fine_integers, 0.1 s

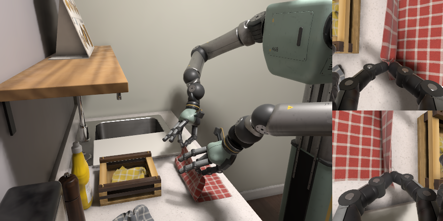R 484 -83 1006, 36 48 -80, 90 6 44, 0, tips 0 -1 143, 23 77 145, 0 10 149, -23 84 143. L 492 118 1007, 36 -47 -81, -90 6 -44, 0, tips 0 10 144, 23 -78 145, 0 -6 146, -23 -79 145. Base. Camera 774 753 1465, -23 -91 -33, -97 25 -1
48394,-8256,100623,-18930,-22637,-9800,0,0,-128,14340,2303,7741,14533,0,963,14858,-2303,8411,14306,49153,11840,100682,19109,-22642,9688,0,0,1014,14445,2303,-7752,14478,0,-609,14630,-2303,-7947,14479,0,0,0

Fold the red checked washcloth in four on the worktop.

46755,-8238,100010,-19127,-22679,-10171,36,0,2276,12779,2303,7733,14539,0,-3468,11588,-2303,8889,14007,47536,11953,100007,19102,-22864,10075,0,0,-1666,12890,2303,-7754,14474,0,3305,11779,-2303,-7992,14449,-4,-1,-1
